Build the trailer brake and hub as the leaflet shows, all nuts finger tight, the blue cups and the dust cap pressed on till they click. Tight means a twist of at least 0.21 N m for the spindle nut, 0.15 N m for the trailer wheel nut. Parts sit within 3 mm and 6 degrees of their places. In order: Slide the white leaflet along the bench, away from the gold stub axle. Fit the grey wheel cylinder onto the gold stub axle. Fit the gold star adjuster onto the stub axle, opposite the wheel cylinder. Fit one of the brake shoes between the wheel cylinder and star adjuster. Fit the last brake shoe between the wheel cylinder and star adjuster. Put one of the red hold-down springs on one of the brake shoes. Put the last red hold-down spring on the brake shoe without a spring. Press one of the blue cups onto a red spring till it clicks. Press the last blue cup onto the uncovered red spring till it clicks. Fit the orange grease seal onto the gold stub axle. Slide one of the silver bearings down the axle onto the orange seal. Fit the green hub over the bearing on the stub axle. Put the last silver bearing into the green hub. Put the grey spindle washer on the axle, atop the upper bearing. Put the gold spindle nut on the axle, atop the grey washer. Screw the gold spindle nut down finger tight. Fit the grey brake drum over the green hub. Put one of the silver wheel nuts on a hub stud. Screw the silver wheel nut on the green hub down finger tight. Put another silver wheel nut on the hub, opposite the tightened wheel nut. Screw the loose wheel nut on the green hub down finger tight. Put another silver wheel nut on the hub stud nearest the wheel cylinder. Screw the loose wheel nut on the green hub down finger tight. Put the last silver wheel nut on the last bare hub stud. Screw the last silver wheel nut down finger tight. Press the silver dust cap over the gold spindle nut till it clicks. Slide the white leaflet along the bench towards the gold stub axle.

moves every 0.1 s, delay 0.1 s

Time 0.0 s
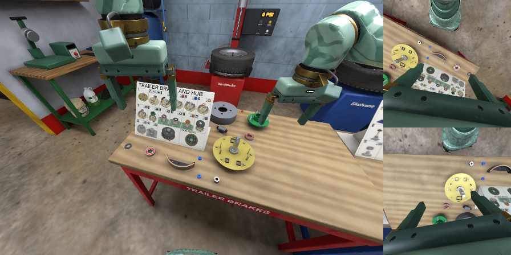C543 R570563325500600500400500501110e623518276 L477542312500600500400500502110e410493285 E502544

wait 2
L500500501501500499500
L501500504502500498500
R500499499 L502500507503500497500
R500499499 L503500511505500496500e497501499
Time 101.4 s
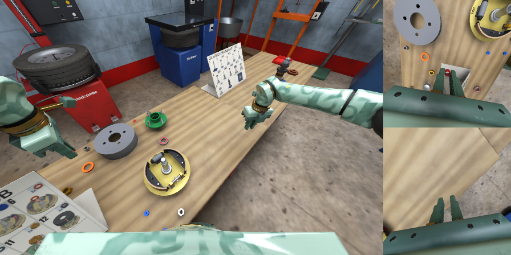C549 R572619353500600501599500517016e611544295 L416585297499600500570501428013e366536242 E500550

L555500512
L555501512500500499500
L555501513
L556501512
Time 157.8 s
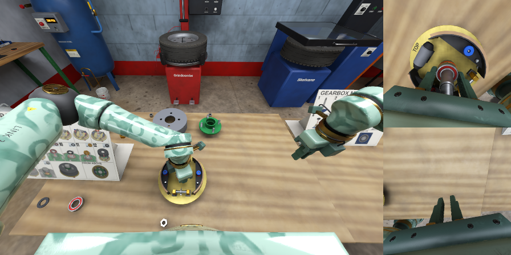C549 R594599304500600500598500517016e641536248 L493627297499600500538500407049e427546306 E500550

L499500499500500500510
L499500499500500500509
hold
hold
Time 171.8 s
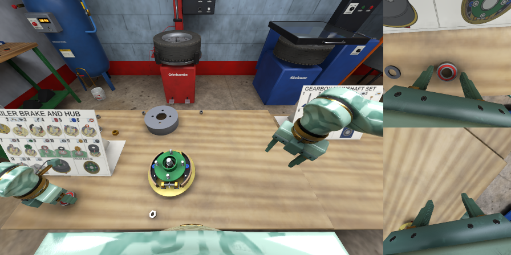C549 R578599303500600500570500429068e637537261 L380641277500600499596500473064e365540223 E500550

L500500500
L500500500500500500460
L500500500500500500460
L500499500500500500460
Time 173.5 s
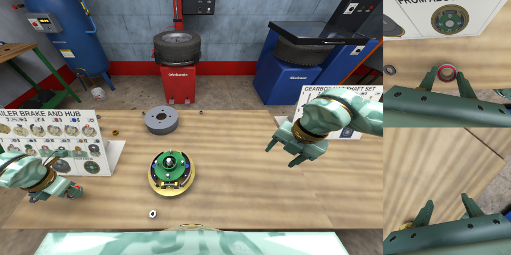C549 R578599303500600500570500429068e637537262 L395629281499600499596500473048e365539224 E500550

L550482512
L550482512
L550482513501500499500
L550482513
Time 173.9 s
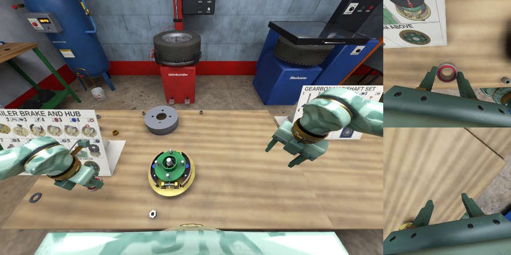C549 R578599303500600500570500429068e637537262 L416622286499600499596501473048e366540239 E500550

L550481512e515498553
L550481512
L550481512
L550482512
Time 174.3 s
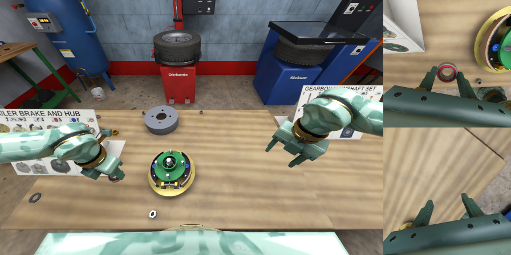C549 R578599303500600500570500429068e637537261 L437614292499600500596501473048e371540261 E500550

L550482512
L550481512
L550481512
L550482512
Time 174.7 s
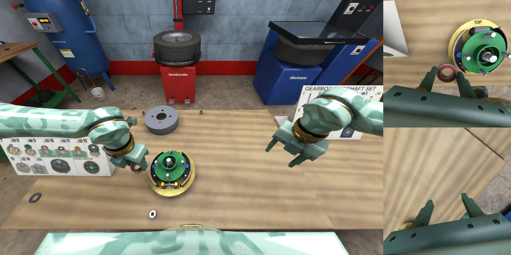C549 R578599303500600500570500429068e637537261 L458606297499600500596501473048e386539283 E500550

L550482512
L547485511e544492528
L535500508
L520515505
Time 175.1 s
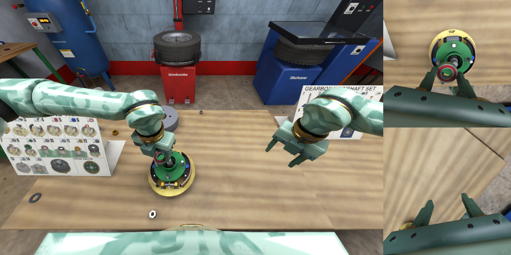C549 R578599303500600500570500429068e637537261 L476600302499600500596501473048e405536298 E500550

L507515502
hold
hold
hold
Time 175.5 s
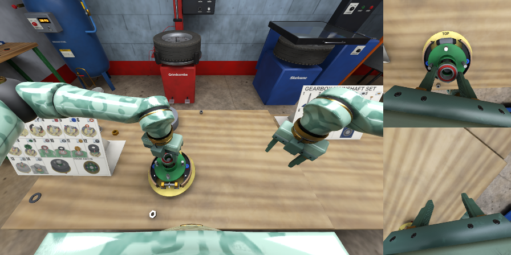C549 R578599303500600500570500429068e637537261 L481604303500600500596500473048e410539301 E500550

L500502500499499500500
L500505500
L500511499499500500500
L500515499
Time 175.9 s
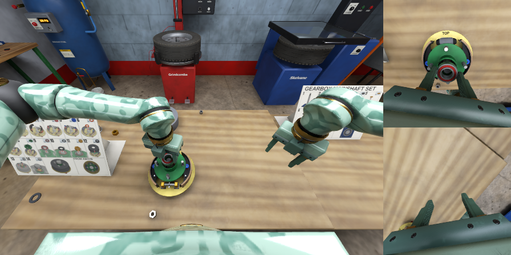C549 R578599303500600500570500429068e637537261 L481606303500600499596500474048e410540301 E500550

L500511499
hold
hold
hold
hold
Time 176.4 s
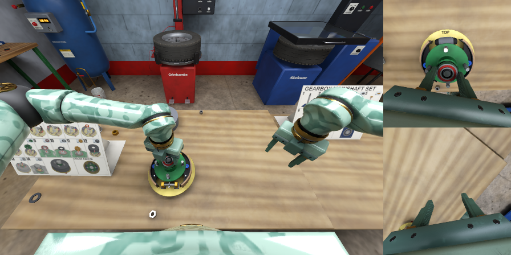C549 R578599303500600500570500429068e637537262 L481610303500600498596500473048e410543301 E500550

L500500500500500501500
L499501500
L500502500
L500502500
L500501501
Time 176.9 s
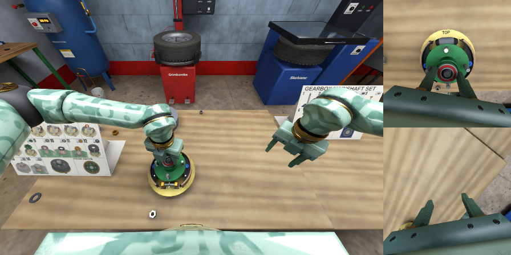C549 R578599303500600500570500429068e637537261 L481611303499600498596501473048e411543301 E500550

L499500501
L499500500
L499500499
L499499498
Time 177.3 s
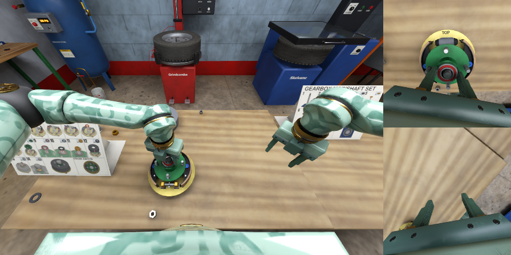C549 R578599303500600500570500429068e637537262 L481611304499600498596500473048e410543301 E500550

L500499498
L501499500
hold
hold
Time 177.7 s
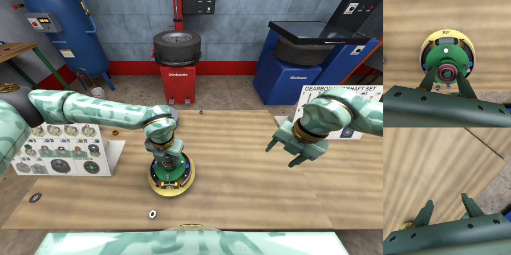C549 R578599303500600500570500429068e637537261 L481611303499600498596501473048e411543301 E500550

hold
L499502500
L499504499
L500503499
hold
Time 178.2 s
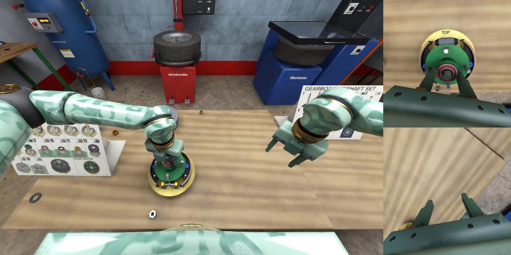C549 R578599303500600500570500429068e637537262 L481612303499600498596501473048e411544301 E500550

hold
hold
L500500500500500500510
hold
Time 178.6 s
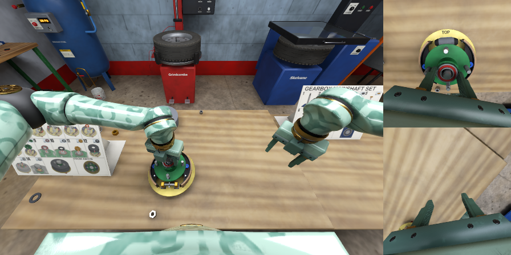C549 R578599303500600500570500429068e637537261 L481612303499600498596501473048e411544301 E500550

hold
hold
L500495499
L500487499
L500483500
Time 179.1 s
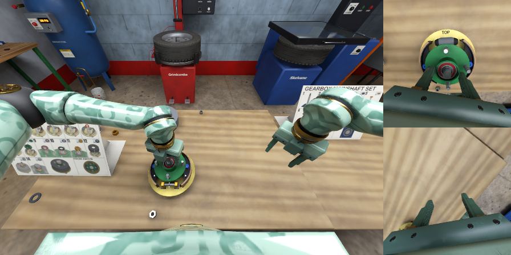C549 R578599303500600500570500429068e637537261 L481612303499600498596501473058e411544301 E500550

L500483500
L500487500
hold
hold
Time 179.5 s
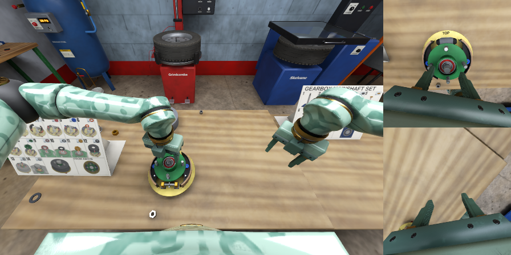C549 R578599303500600500570500429068e637537262 L481605304499600498596501473058e410540301 E500550

hold
L484496497500500500494
L467493494
L454496491
